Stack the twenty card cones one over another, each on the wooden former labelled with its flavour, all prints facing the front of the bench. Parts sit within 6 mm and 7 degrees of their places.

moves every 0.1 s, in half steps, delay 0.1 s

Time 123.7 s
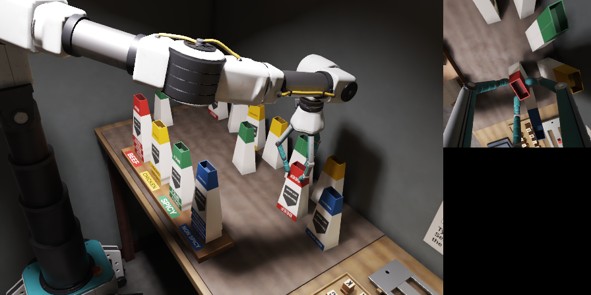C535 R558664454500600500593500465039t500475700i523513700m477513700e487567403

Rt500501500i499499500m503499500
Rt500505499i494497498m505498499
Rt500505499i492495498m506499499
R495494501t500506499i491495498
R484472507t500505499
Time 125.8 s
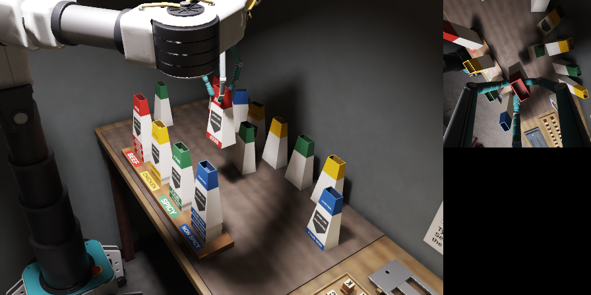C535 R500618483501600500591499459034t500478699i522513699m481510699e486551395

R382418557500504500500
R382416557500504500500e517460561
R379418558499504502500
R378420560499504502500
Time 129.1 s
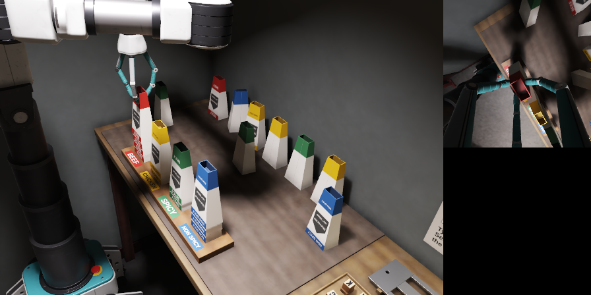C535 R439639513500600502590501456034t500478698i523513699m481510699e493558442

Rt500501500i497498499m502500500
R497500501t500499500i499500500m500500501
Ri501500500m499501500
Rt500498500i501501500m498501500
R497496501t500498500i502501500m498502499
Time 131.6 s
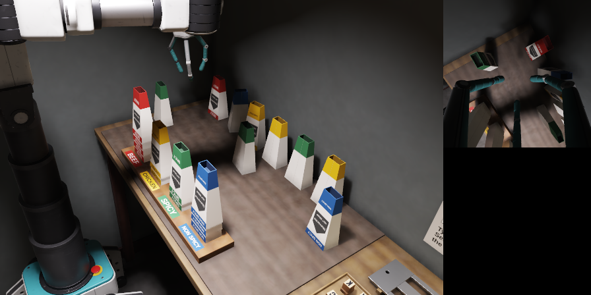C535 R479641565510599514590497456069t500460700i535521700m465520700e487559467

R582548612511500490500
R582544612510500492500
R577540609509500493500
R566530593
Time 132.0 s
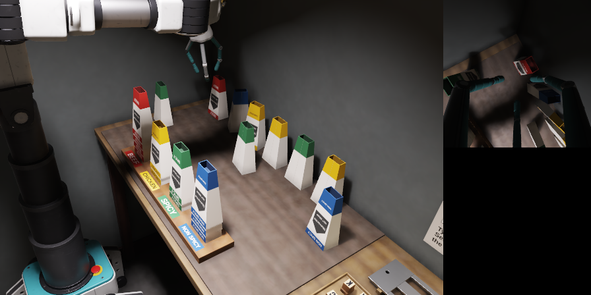C535 R493649583514597518589496456069t500460700i535521700m465520700e480564480

R550522572505500496500
R530510544
R513504522
hold
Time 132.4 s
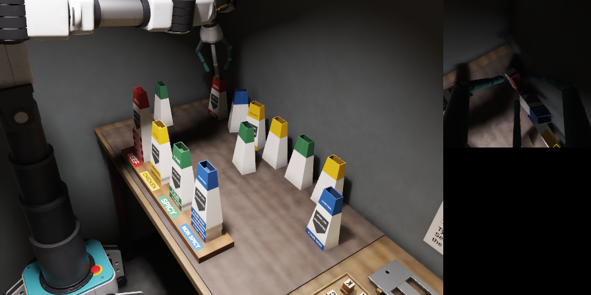C535 R501652594515597520589495456069t500460700i535521700m465520700e470567493

R499498502
hold
hold
hold
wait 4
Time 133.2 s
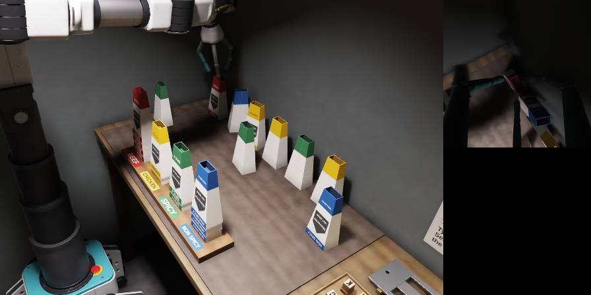C535 R501652595516597521589495455069t500460700i535521700m465520700e470568494

R497534498t500506500i495497500m505497500
R497566498500502500500t500511500i490494500m510495500
R495578497t500512500i490494500m511494500
R496562500t500512500i489494500m511494500
R496536500500502500500t500503499i496497499m504498499
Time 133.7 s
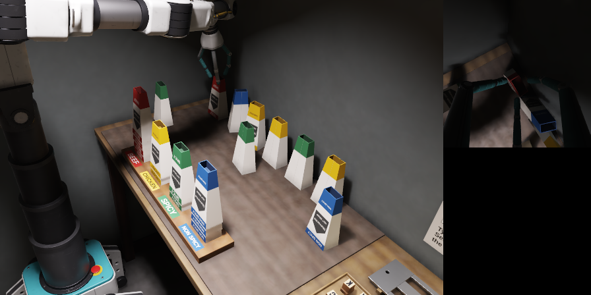C535 R501660595516597520589495455049t500470700i527516700m473516700e468572495

Rt500506499i492495498m507496498
Rt500502500i499500500m503499500
Rt500504500i494497499m505497500
Rt500505499i492495498m506497499
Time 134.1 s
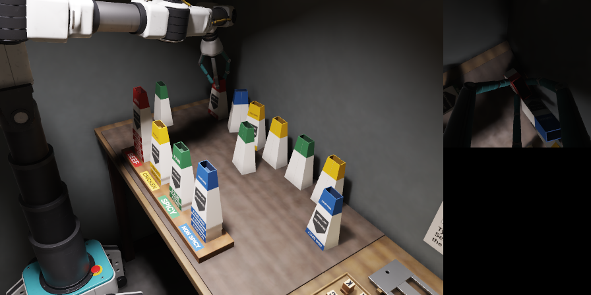C535 R501664595516597520589495454037t500476699i523513699m479512699e466574496

R497496498t500505499i491494498m506497498
R491474492m506498498
R485446482
R472416465t500502500i493496499m503500500
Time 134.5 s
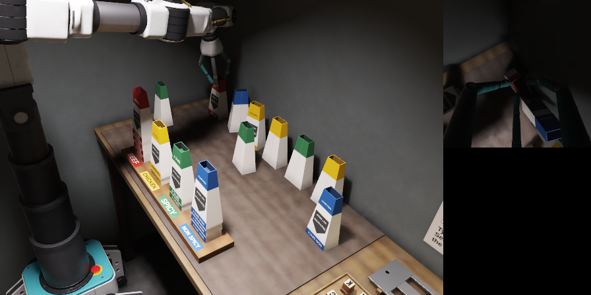C535 R501664594516597520589495454034t500478699i523514700m481509698e467574495

R458400445
R444392429t500502499
R438394421499500502500t500503499i493495498
R433396418498500503500
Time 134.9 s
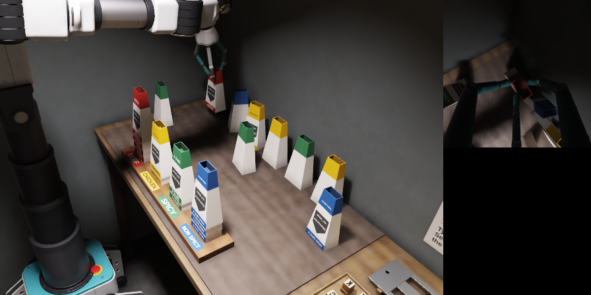C535 R496651588516596521589495454034t500478699i522514700m481508699e477566485

R434396416t500504499i492494497m505500499
R432396415497500505500
R434396416
R432396415
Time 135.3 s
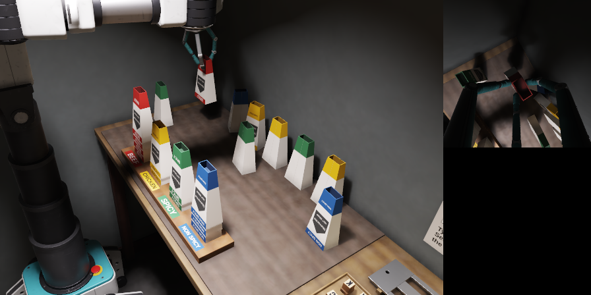C535 R486635575515597521589496454033t500478699i522514700m482508699e485556472

R433398418496500502500
R433396418496500502500
R433398418495500504500
R433398418e511442443
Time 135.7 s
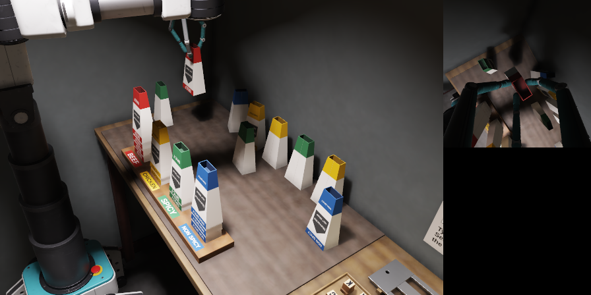C535 R476619562514597520589497454033t500478699i522514700m482508699e489548461

R434398416
R434398416496500502500
R434398416
R432404415496500502500
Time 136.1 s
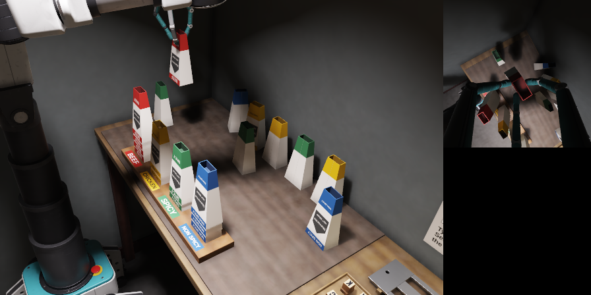C535 R466603548513597519589497454033t500479699i522514700m482508699e490538453

R430412411
R423438403498500503500
R417464397498502503500
R415496393
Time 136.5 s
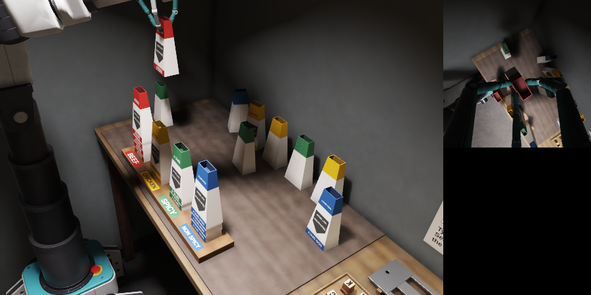C535 R456589534512598518589498454033t500479699i522514700m482508699e490531445

R419514398496500502500e503496448
R430522414t500502499i493495498m503500499
R444520434m503501499
R464512460
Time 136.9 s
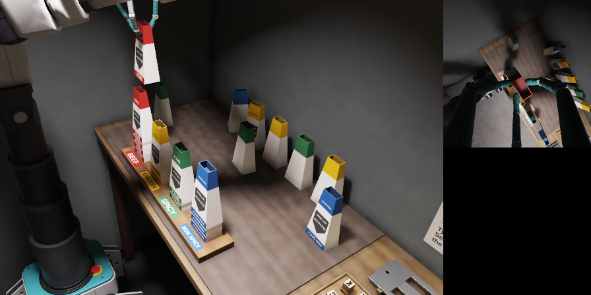C535 R444590518511598518589499454033t500479699i522514700m482508699e491530438

R480506479t500502500
hold
hold
hold
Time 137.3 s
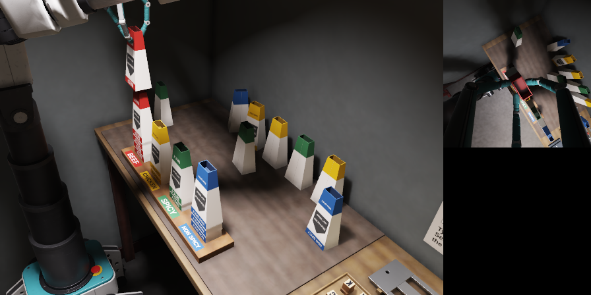C535 R440592513510598517589499454033t500478699i522514700m482508698e491530436

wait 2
R496498502
hold
R495500504
R496500502
hold
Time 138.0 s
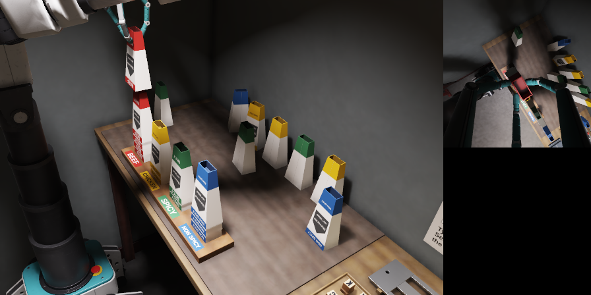C535 R439592513510598517589499454033t500478699i522514700m482508698e491530436

hold
R495526501502500497500
R492556502501500494500
R492594502
R493620503500500496500
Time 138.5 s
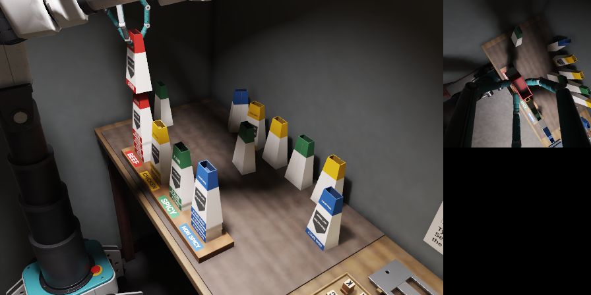C535 R439595513511598517589498454033t500478699i522514700m482508698e491531437

R495638501
R495642501e510580503
R496630500e506574501
R496610500t500503499m503500499e503558499
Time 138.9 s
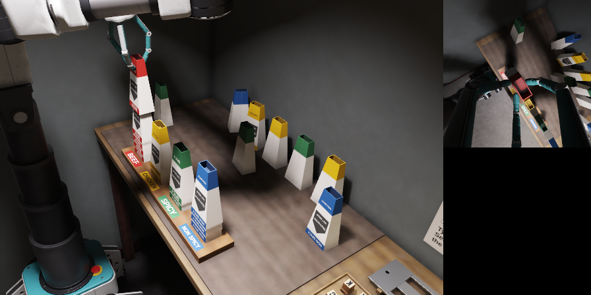C535 R439615513513598517589496454033t500478699i522514700m482508698e493542440

R494580499i492495498m504500499e503546495
R496556500i493495498
R496528500t500502500m503501500
R497514501
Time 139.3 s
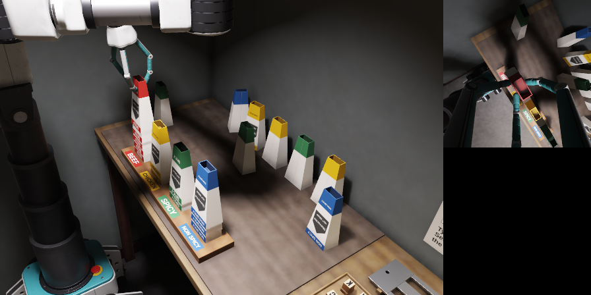C535 R439630513513598517589496454033t500478699i522514700m482508698e493550441

hold
Ri494496498
hold
hold
Rt500500499i495497499m501502500
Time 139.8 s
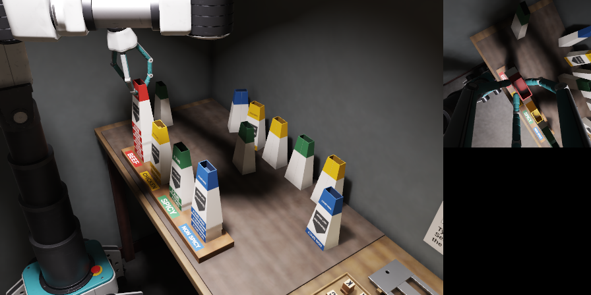C535 R439632513513598517589496454033t500478699i522514699m481508699e493552441

R497500501t500493500i502501499m494506500
Rt500485501i510505500m486510501
Rt500483501i512506500m485511501
R495496501i511505500m488507500
R495488501i505503500m495503500
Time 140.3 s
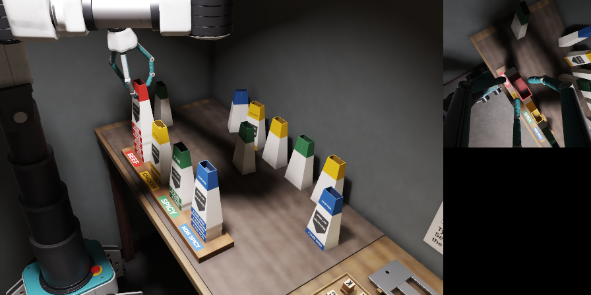C535 R439632513513598517589496454062t500462700i532519699m468518700e493552440

R495464501
R497434501
R497406501
R497394505
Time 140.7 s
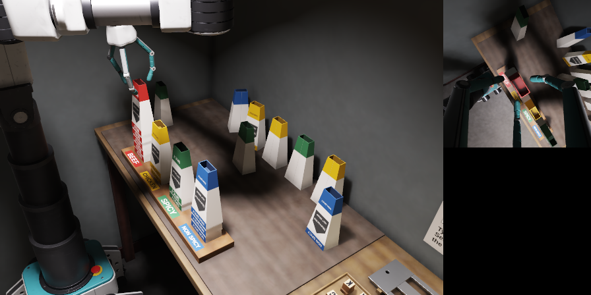C535 R439627513513598517589496454069t500460700i535520699m465520699e493549441

R499414525
R503450553
R507496586496500502500
R510532608492502505500e487516583
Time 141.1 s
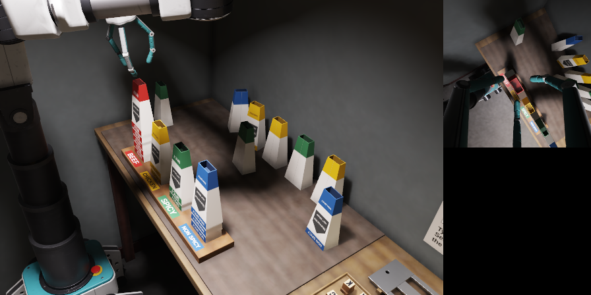C535 R439615518513598517589497454069t500460700i535520699m465520699e492542442

R511558618489502507500
R511574621489502507500
R510580620490502508500
R511584618490504508500
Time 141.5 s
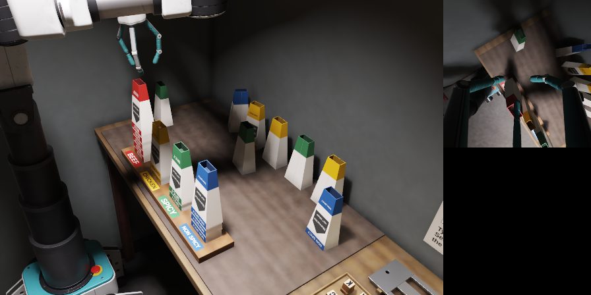C535 R441622533510599512588497453069t500460700i535520699m465520699e490546457

R512586617490504508500
R512588617491504507500
R512588617493502508500
R510586616493502508500
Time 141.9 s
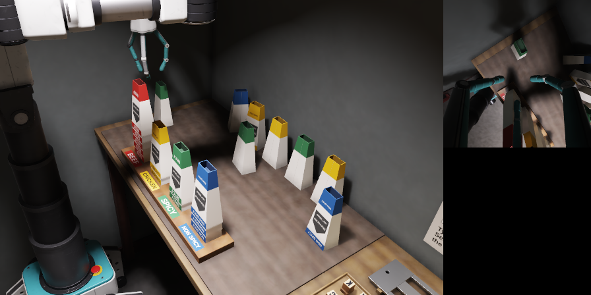C535 R443637553504600505587498452069t500460700i535520699m465520699e485555472

R511582614493502508500
R510576608494502506500
R508564591
R506548569
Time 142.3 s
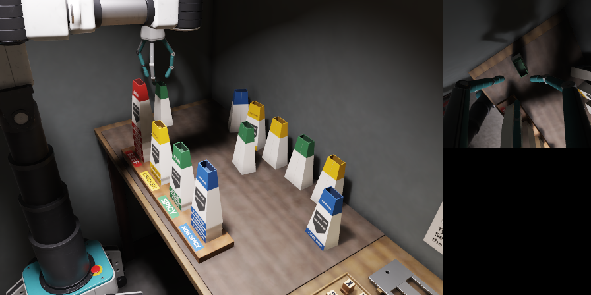C535 R445649569500600500587500451069t500460700i535520699m465520699e476564486

R503528542
hold
hold
hold
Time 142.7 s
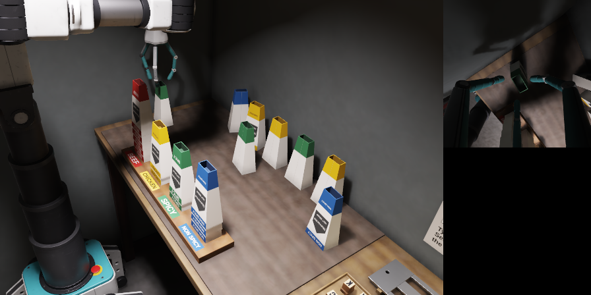C535 R446655578500600500587500451069t500460700i535520699m465520699e470568493

hold
R496526500500502500500t500503500i498499500m502499500
R497550501500504500500t500509500i493496500m507496500
R496560500t500512500i490494500m510494500
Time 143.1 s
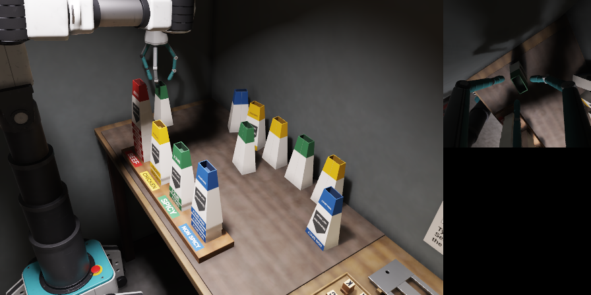C535 R446657578500600500587500450066t500461700i534520699m466520699e470568493

R497548501t500512500i490494500m511494500
R497528501t500506500i490494500m510495500
Rt500506500i496498500m505498500
Ri496498500m503498500
